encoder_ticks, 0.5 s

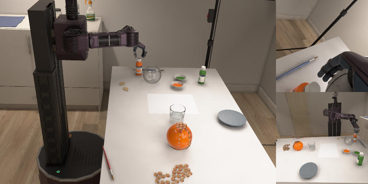R joints 90 -11 -101 89 53 -77 90, 436 226 899, 0 0 -100, 95 32 -1, 33, tips 13 17 105, 18 62 105, 3 63 106, -11 60 102, -24 64 92. Torso joints 620. Camera 342 -1593 1658, 5 87 -50, 100 -3 4
3072,1919,902,3065,2646,1172,3075,33,13,17,105,18,62,105,3,63,106,-11,60,102,-24,64,92,620

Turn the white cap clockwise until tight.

2995,2042,989,3054,2807,1444,2370,38,13,15,105,17,65,105,3,64,106,-11,65,102,-24,67,92,622
